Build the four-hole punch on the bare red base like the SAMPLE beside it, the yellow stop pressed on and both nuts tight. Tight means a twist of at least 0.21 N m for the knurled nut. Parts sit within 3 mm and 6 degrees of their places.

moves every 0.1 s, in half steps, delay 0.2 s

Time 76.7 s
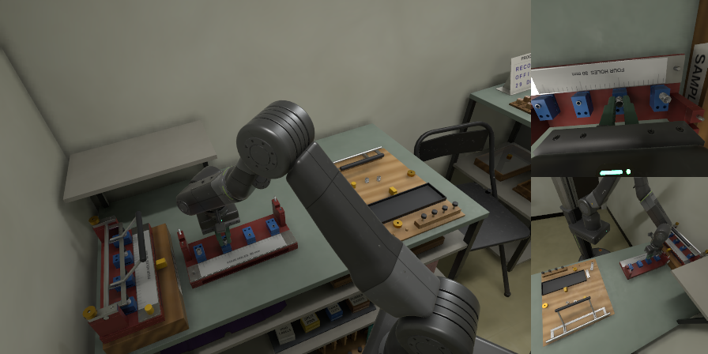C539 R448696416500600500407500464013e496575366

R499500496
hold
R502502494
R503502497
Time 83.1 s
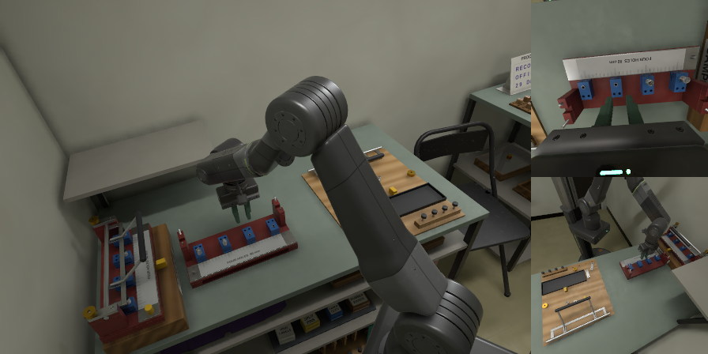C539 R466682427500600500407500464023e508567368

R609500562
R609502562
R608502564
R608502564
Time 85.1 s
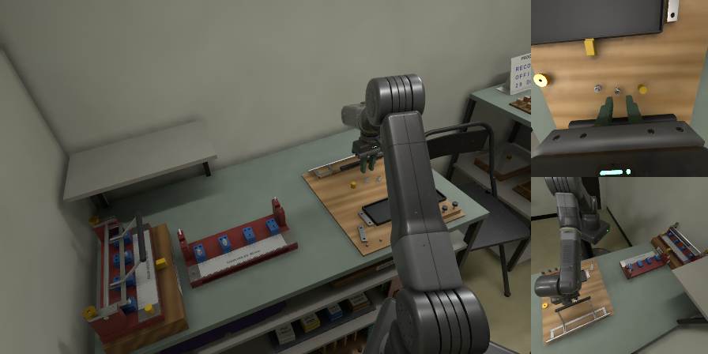C539 R571698489500600499407500464023e557587412

R501506498
hold
hold
hold
hold
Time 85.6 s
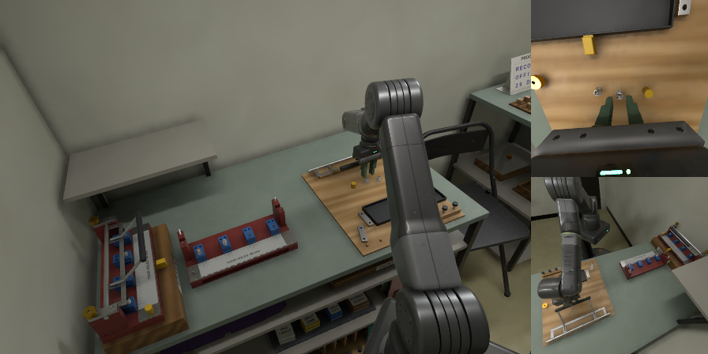C539 R571702490500600500407500464023e558590415

hold
R499496496
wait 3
R501510498
R502520499
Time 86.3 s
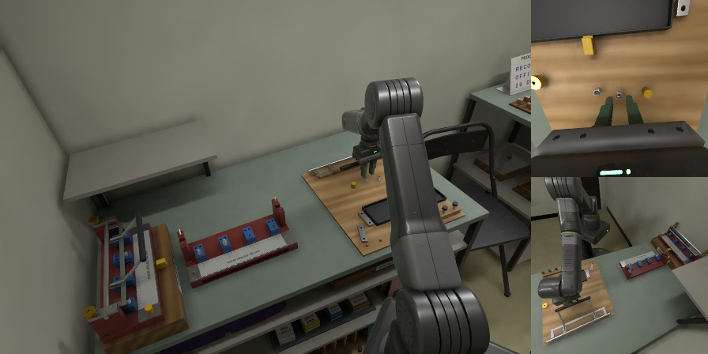C539 R571702489500600500407500464023e557590414

R502526499
R501526498
R499522498
R499516498
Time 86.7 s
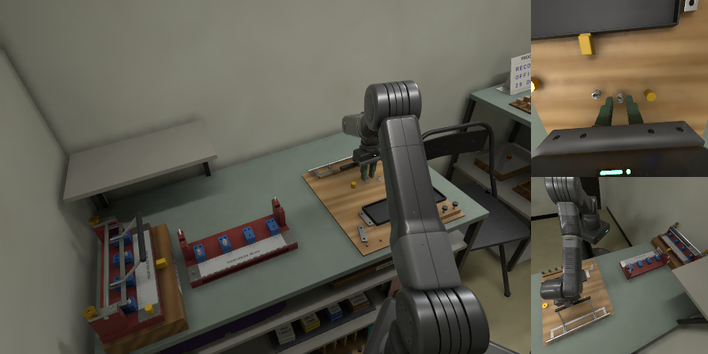C539 R571706490500600500407500464023e558592416

R501508498
hold
hold
R501496498500500500477
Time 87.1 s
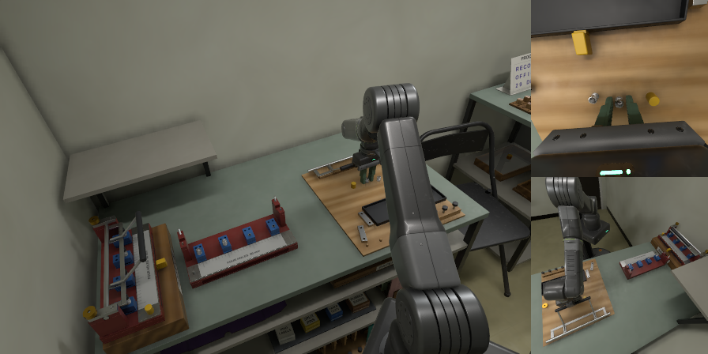C539 R571710489500600500407500464023e557594417

hold
hold
hold
hold
hold
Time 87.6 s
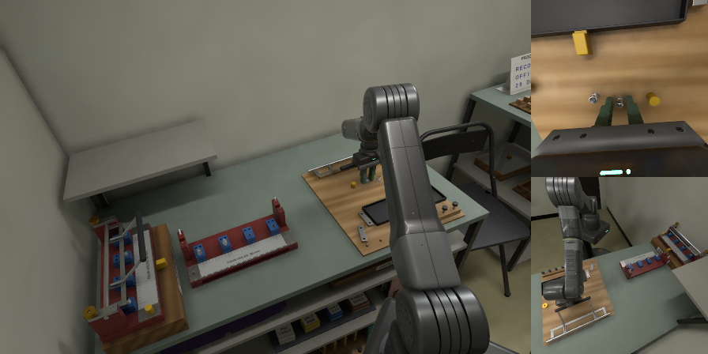C539 R571709490500600500407500464023e557594417

hold
hold
R495476494
R488452490
R469436478
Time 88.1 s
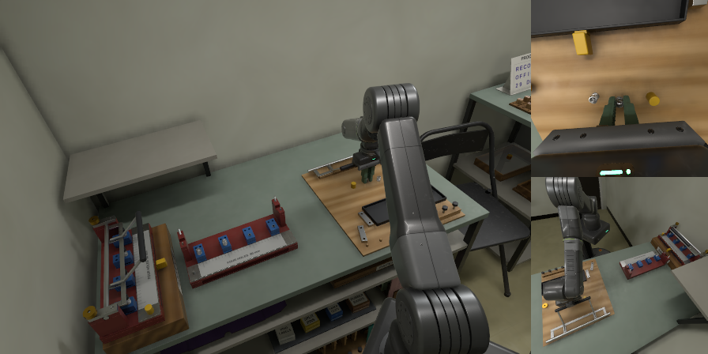C539 R571709489500600499407500464013e557594417

R446436463
R421444449
R404456438
R393468431
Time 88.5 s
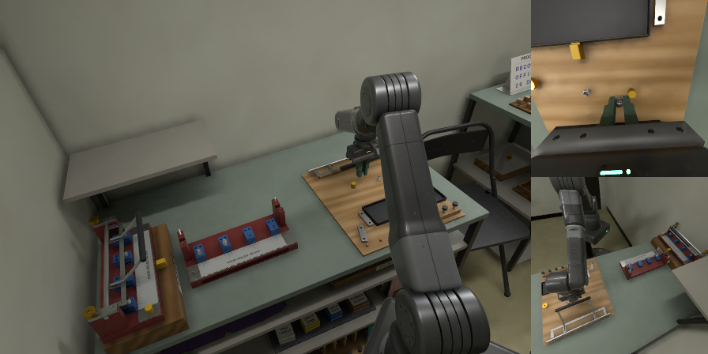C539 R563696484500600500407500464013e554585411

R392476430
R392478430
R393478431
R393476431
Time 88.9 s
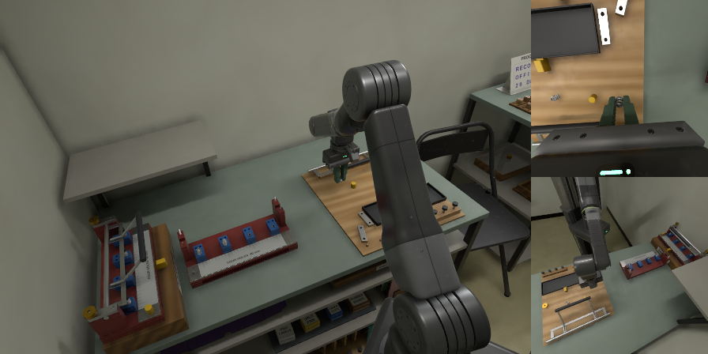C539 R540690470500600500407500464013e543574399

R392478430
R392478430
R392478430
R393476431
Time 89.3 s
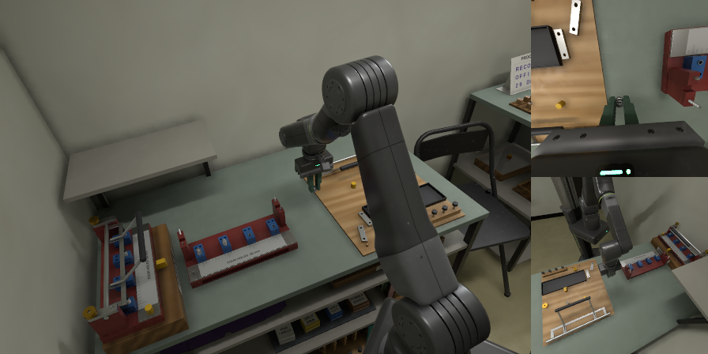C539 R517686455500600500407500464013e533568388

R393476431
R392478428
R392482428
R395494431
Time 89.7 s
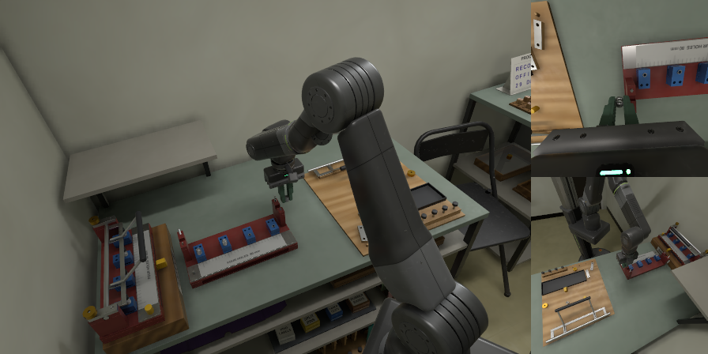C539 R493681441501600500407500464013e523564377

R402510437
R421530449
R444544462
R471546479
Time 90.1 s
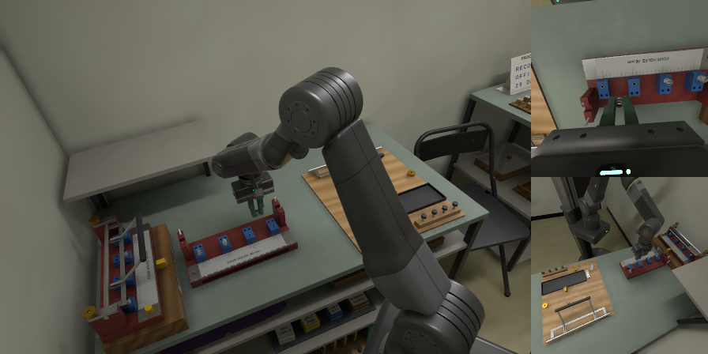C539 R472682427501600500407501464013e514564369

R488540490
R499522498
hold
hold
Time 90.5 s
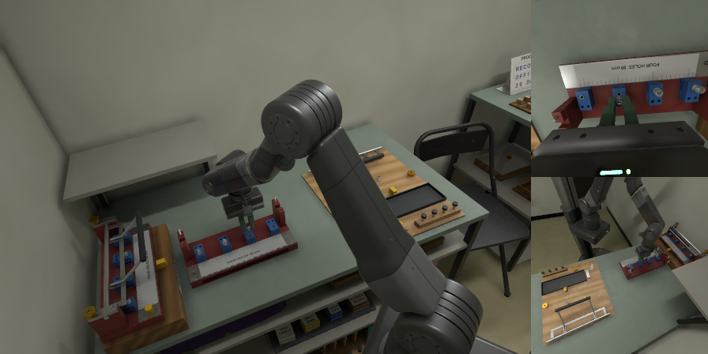C539 R466691423500600499407500464013e507569369

hold
hold
hold
R502500501
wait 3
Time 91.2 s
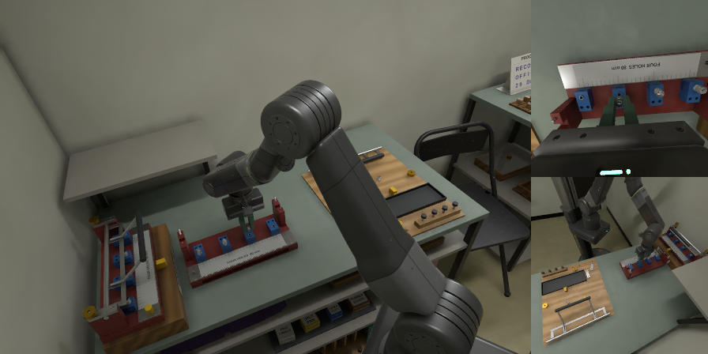C539 R466691423500600500407500464013e506569369

R501510498
R501522496
R503522497
R502514499
R502508499
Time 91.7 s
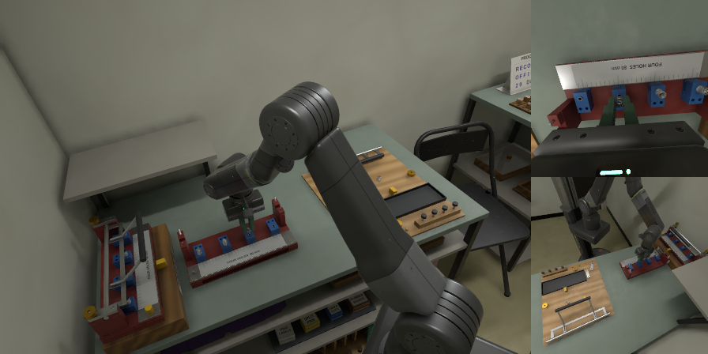C539 R466694423500600500407500464013e505570370

R501508498
R501506498
R501506498
hold
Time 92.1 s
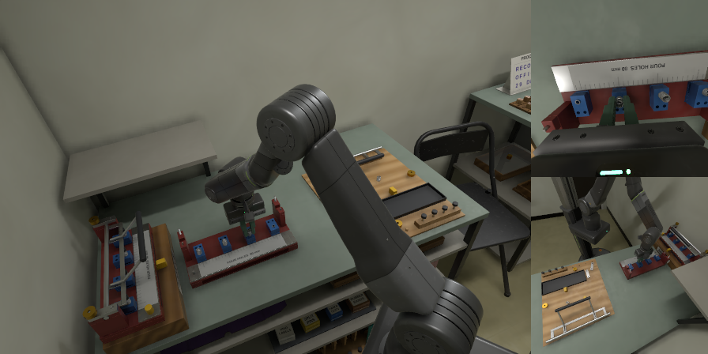C539 R466696423500600500407500464013e504571371

hold
R501504498
R498502499
R499500498
hold
R502500494
R504500495
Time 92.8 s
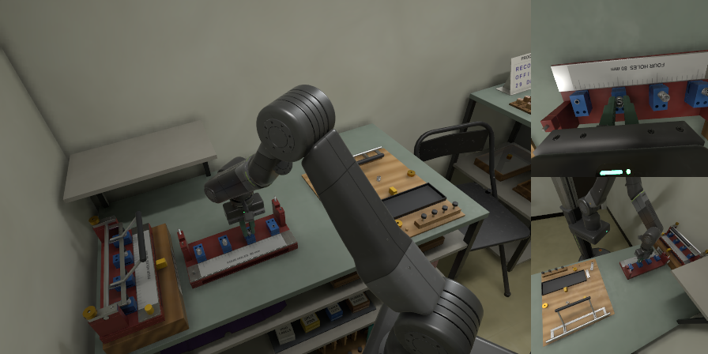C539 R466696423500600500407500464013e504571371

R505500497
R506500500
R503500503
hold
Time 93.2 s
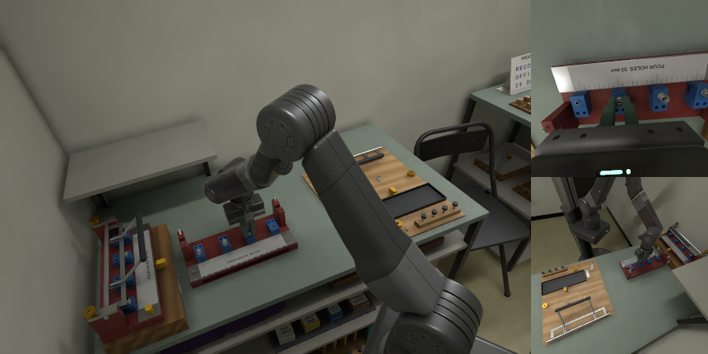C539 R466696423500600500407500464013e504571371

R498498501
hold
R496498499
hold
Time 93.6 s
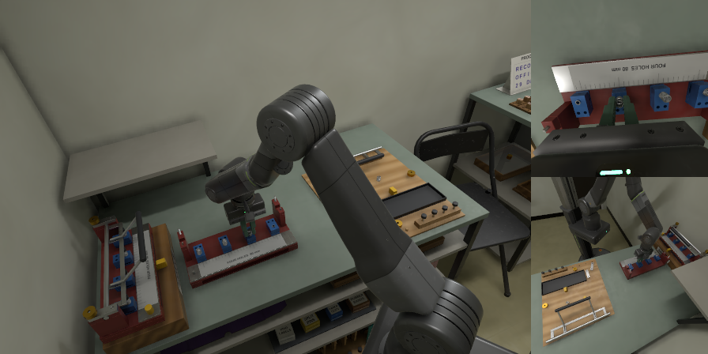C539 R466696423500600499407500464013e504571371

R499498498
R501498496
R502500499
hold
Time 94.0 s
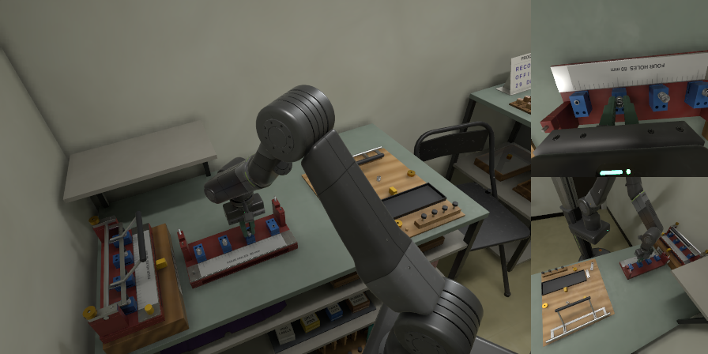C539 R466696423500600499407500464013e504572371

R502502501
R502504499
hold
hold
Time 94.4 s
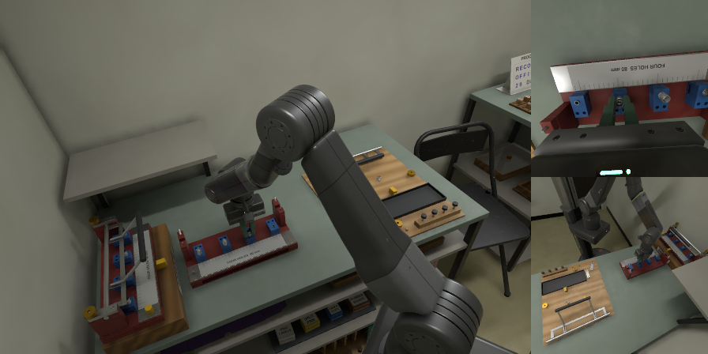C539 R466697423500600500407500464013e504572371

hold
R501500498500498500510
R501500498500498500507
R500500500500500500500
hold
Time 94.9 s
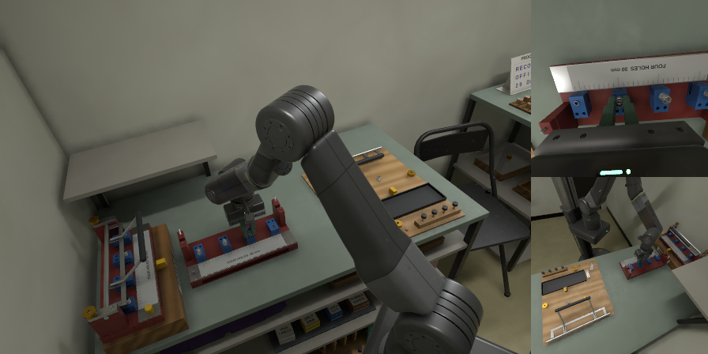C539 R466697423500600500407500463013e504572371

R502500499
R502498499
hold
hold
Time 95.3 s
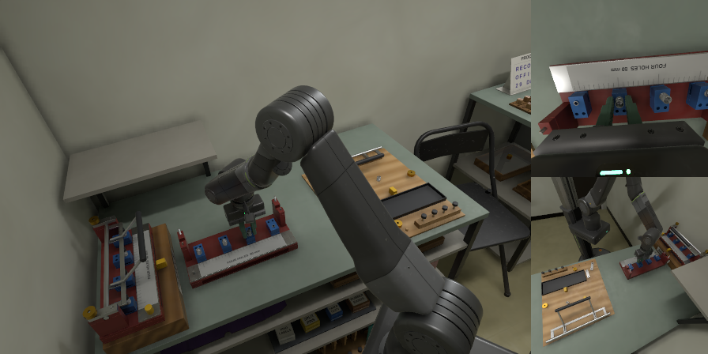C539 R466697423500600499407500463020e504572371

hold
R504476499
R510452503
R528436512
R547434524500500500503
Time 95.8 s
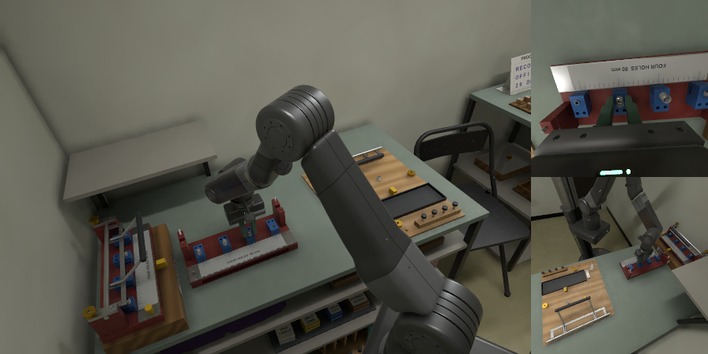C539 R466696423500600499407500463020e505571371

R575446541
R597466554
R607486561
R609500562
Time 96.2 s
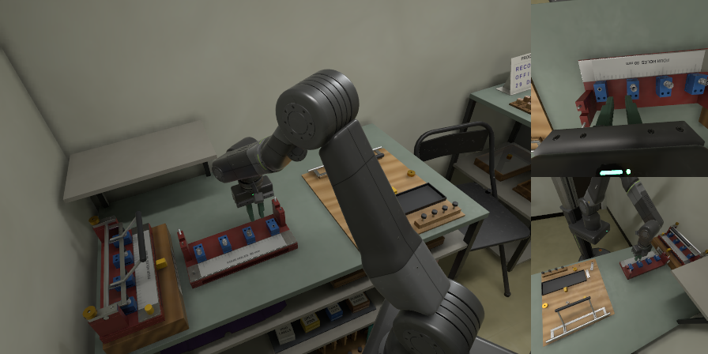C539 R476683429500600500407500463023e514564370

R609508562
R609512560
R609512560
R609512560
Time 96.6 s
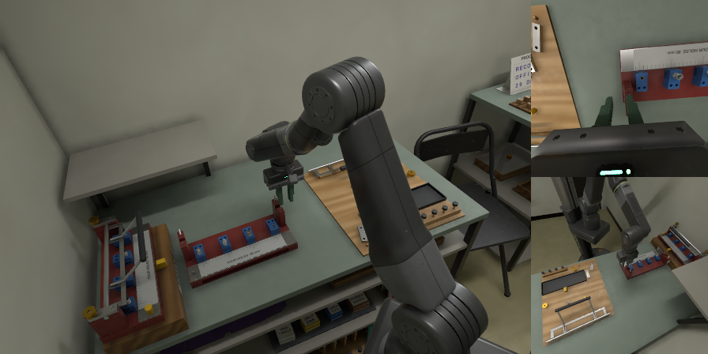C539 R499682442500600499407499463023e525563377

R609512562
R609512560
R609512560
R609512560
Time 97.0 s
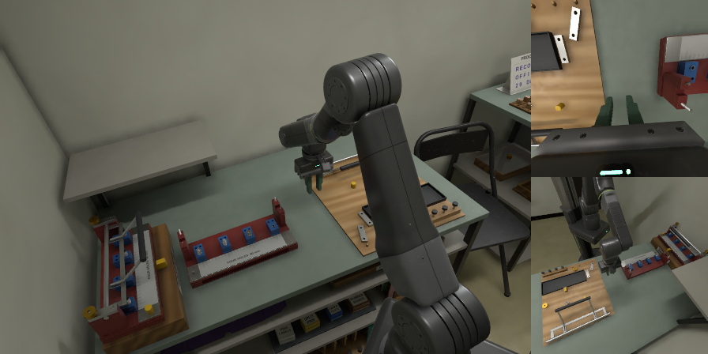C539 R522685456500600499407499463023e534566387

R609512560
R608512559
R608512559
R608512559
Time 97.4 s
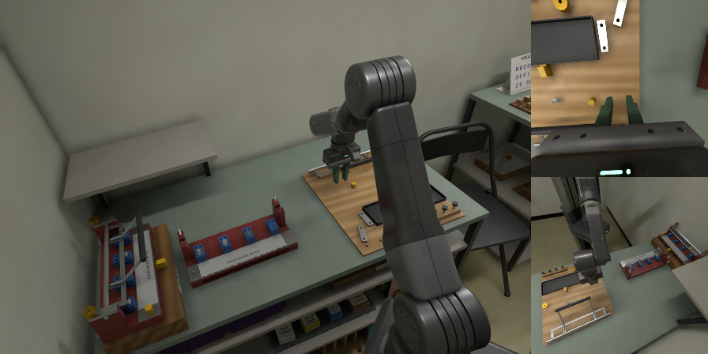C539 R545688470500600499407499463023e545572397

R606516557
R599522555
R580532545
R559538532
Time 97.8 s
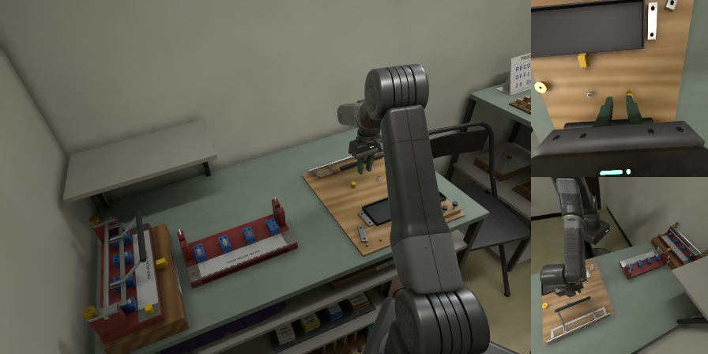C539 R569691483500600499407499463023e556581407

R535538517
R517534507
R504520501
R501506498502500501500
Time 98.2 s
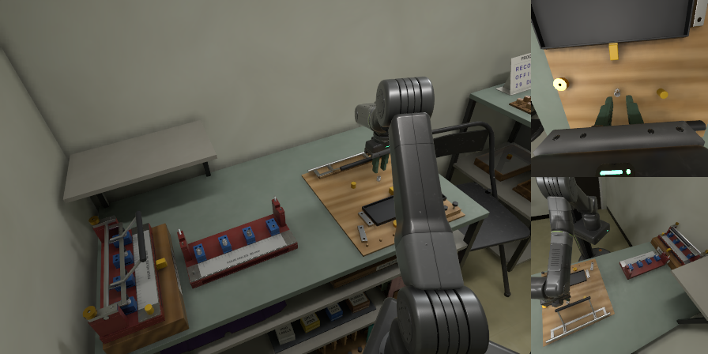C539 R582699490500600499407499463023e563590415

hold
hold
hold
hold
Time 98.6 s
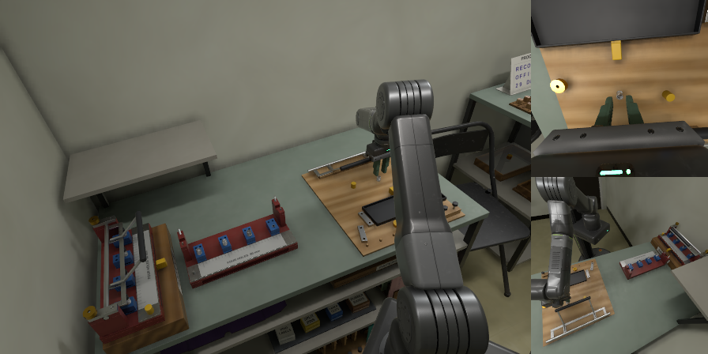C539 R583702491500600500407500463023e564592416

R499498498
R497498497
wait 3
R501508498
R501518498
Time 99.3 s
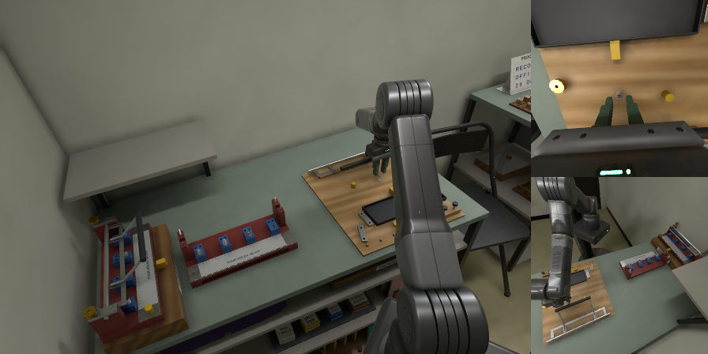C539 R582702491500600500407500463023e564592416

R501526498
R501526498
R501520498
R501514498
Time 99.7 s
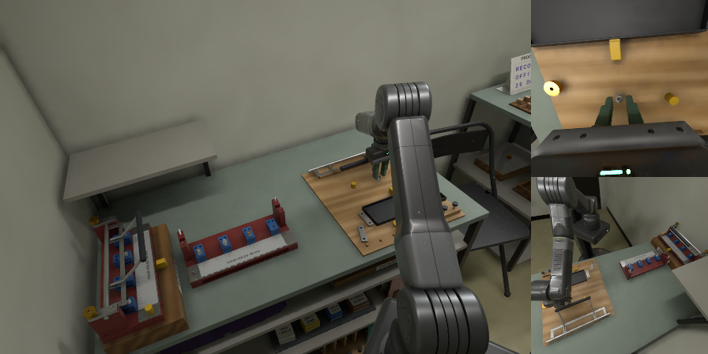C539 R582706491500600500407500463023e564594417

R501508498
hold
hold
R501498498500500500477
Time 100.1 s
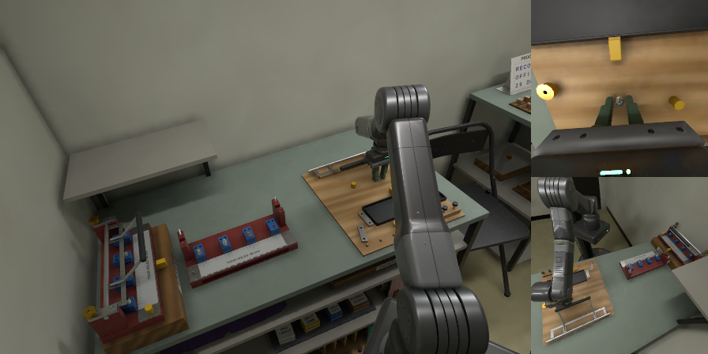C539 R582709491500600500407500463023e564596418

hold
hold
hold
hold
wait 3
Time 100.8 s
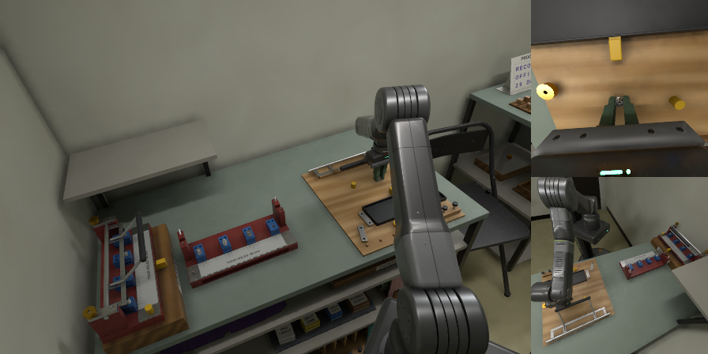C539 R583709491500600500407500463013e564596418

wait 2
R492476491
R479456485
R457448470
R432454455
R410460444
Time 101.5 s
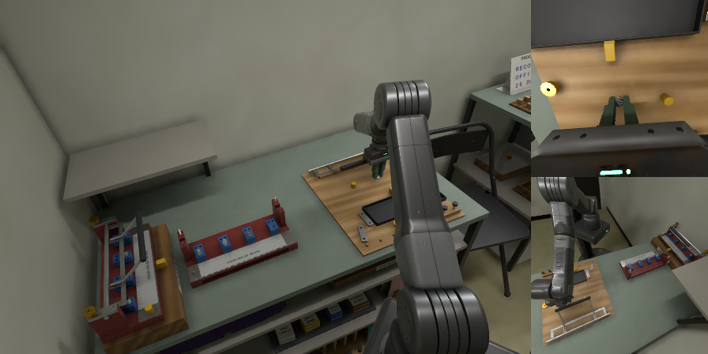C539 R579704489500600500407500463013e563592416

R396466436
R391470432
R392470430
R393468431
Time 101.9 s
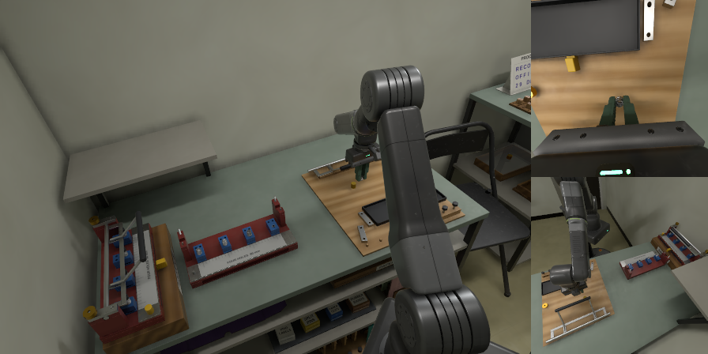C539 R560696477500600500407500463013e553580406

R393468431
R391468432
R391470432
R392470430
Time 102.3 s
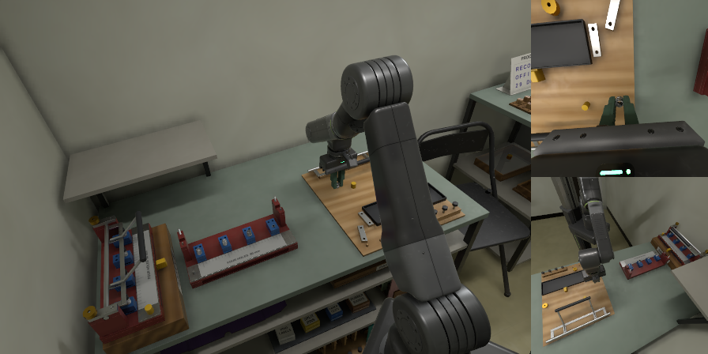C539 R537690462500600500407500463013e542570394

R393470431
R391470432
R391472432
R393484431
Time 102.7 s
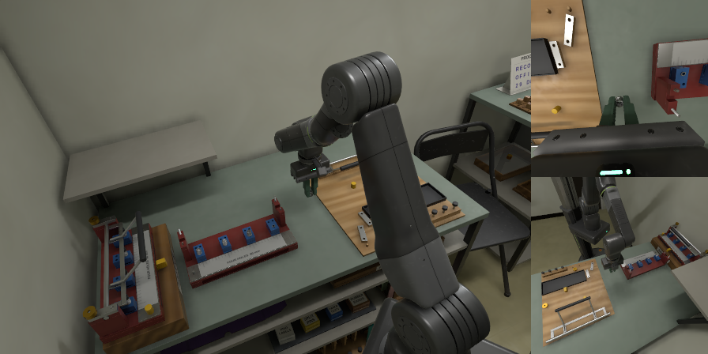C539 R513683448500600500407500463013e532564382

R401498435500500500500
R420522447
R442542462
R469546478
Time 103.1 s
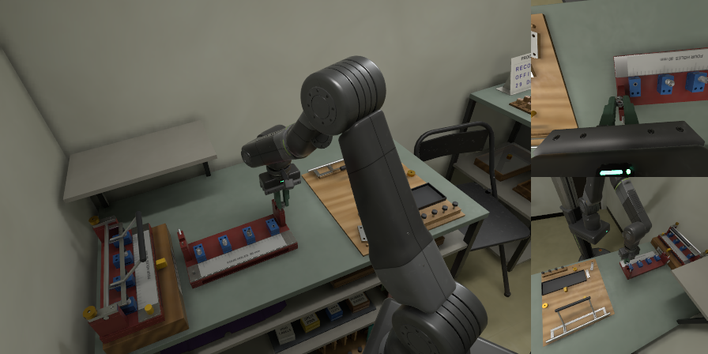C539 R491682434501600500407501463013e523562372

R486538492
R497520497
hold
hold
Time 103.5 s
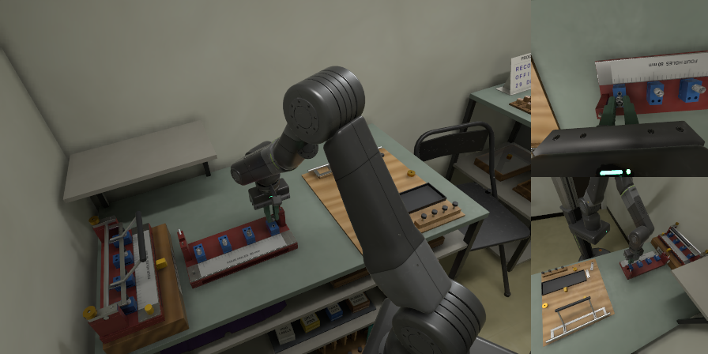C539 R484691430500600500407500463013e516565373

hold
R501500498
R501502498
R501512498
R502522499
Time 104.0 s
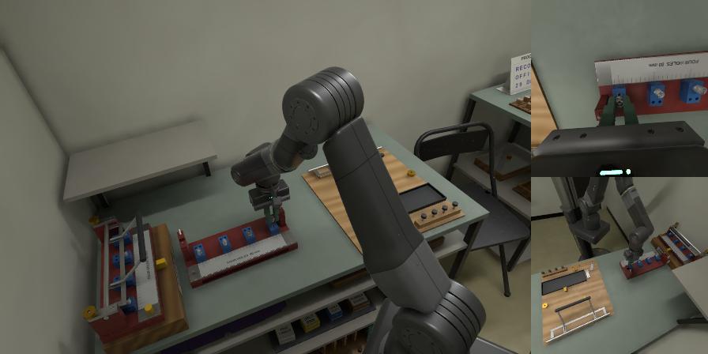C539 R484691430500600500407500463013e515566373

R502522499
R502514499
R501510498
R501508498
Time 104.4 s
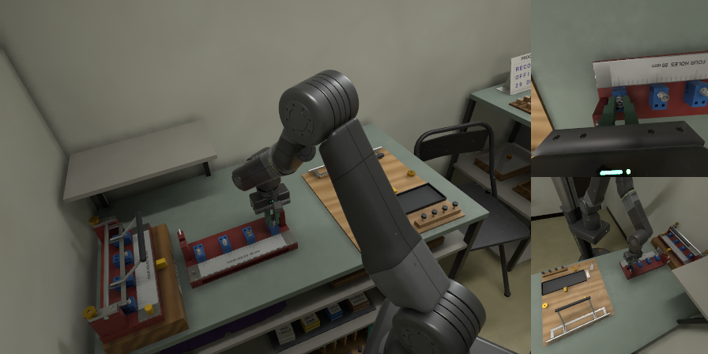C539 R485695430500600500407500463013e514568375

R501506498
hold
R501500498
hold
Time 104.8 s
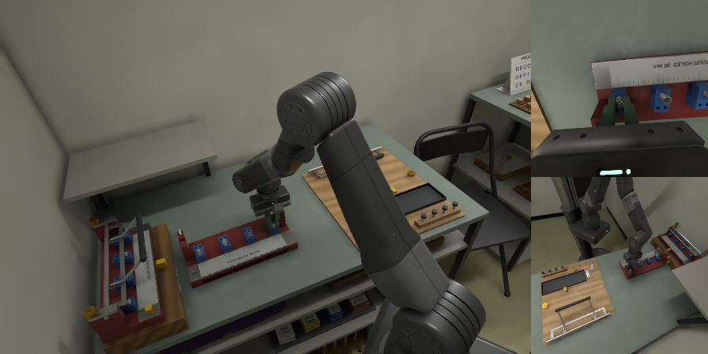C539 R485697431500600500407500463013e513569376

hold
R501500498500500500510
R501500498500500500507
hold
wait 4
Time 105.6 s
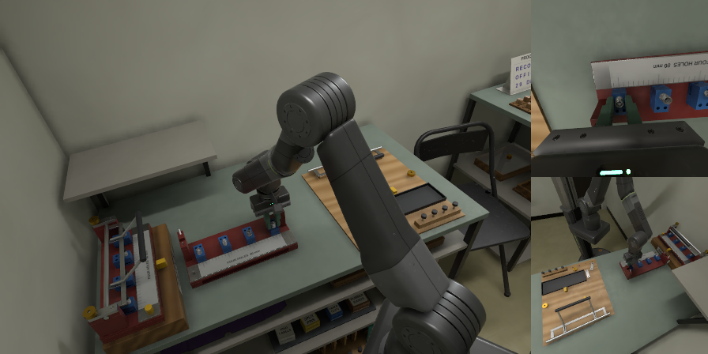C539 R484697431500600500407500463020e513569376

hold
hold
hold
R502498499
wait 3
R503474497
R507448498
R517424499
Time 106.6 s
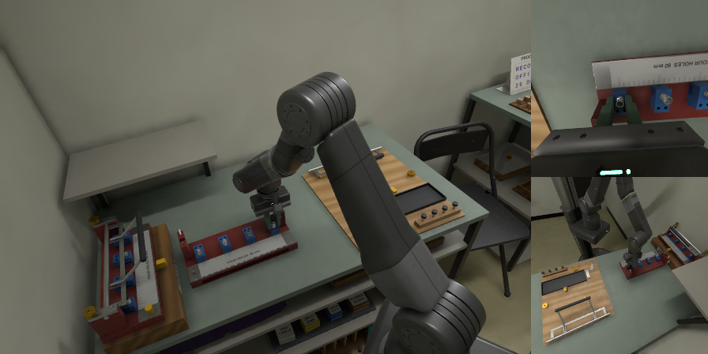C539 R485697431500600500407500463020e513569376

R532414499
R561412499
R588422499500500500508
R610444502
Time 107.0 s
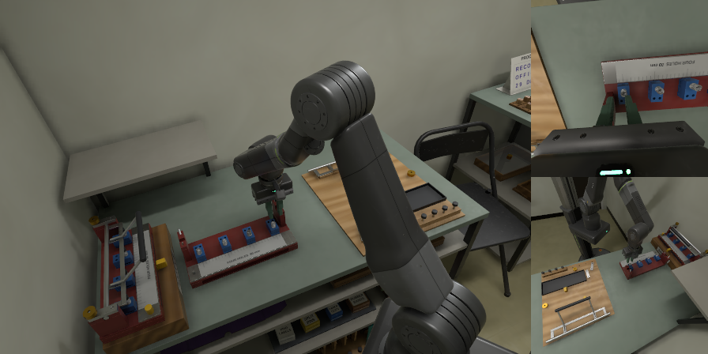C539 R488683431500600500407500463020e520562370

R623468501
R627490502
R629504501
R629514501
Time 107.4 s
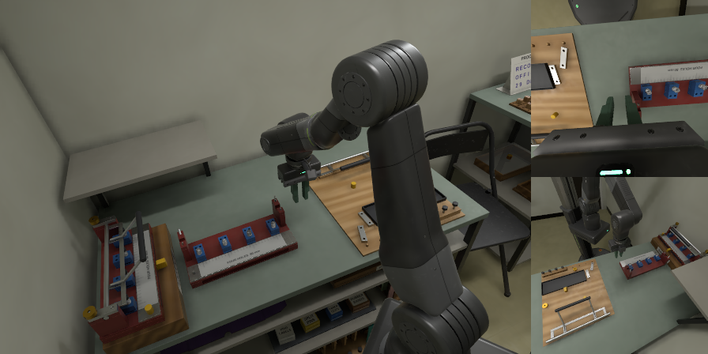C539 R510671431500600500407500463026e535553364

R629522503
R627528502
R627530502
R627532502
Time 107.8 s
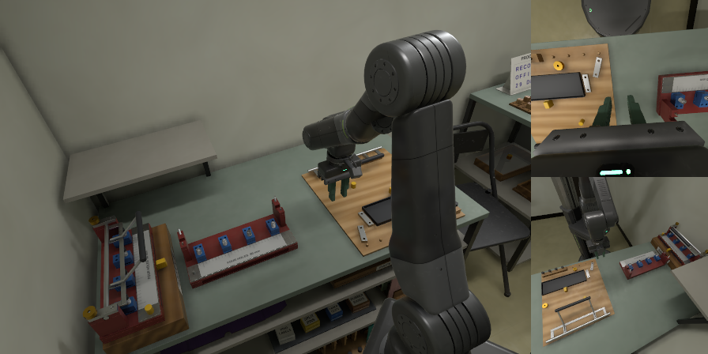C539 R538673432499600500407499463028e546552364

R627532500
R625532502
R625532502
R622532503
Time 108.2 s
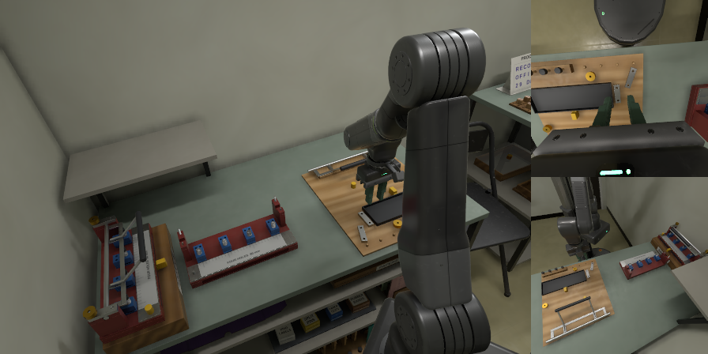C539 R565680432499600500407499463028e556553370

R616532501
R600536501
R577540502
R548540502
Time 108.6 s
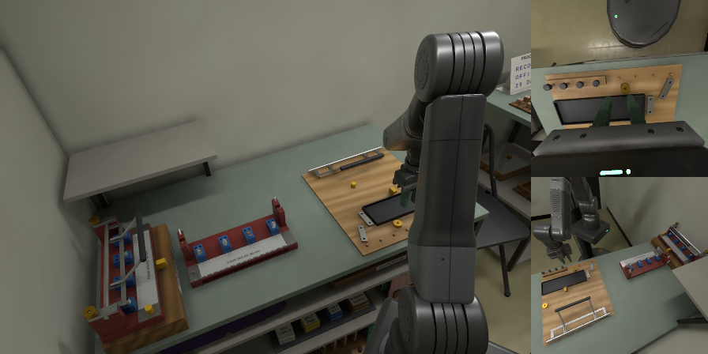C539 R590686433499600500407499463028e567557378

R523536501
R508520500
hold
hold
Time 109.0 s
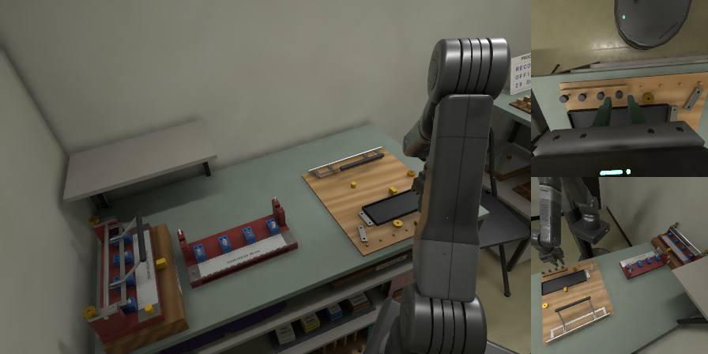C539 R602694433500600500407500463028e574562385

R499500498
R499502498
R498514499
R496524499
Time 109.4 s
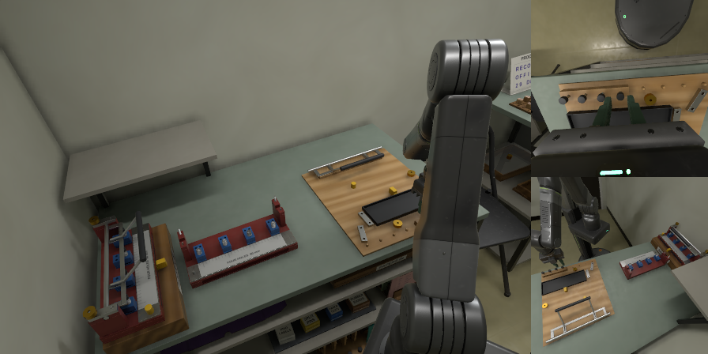C539 R602696433500600500407500463028e575562385

R497528497
R499522498
R499512498
hold
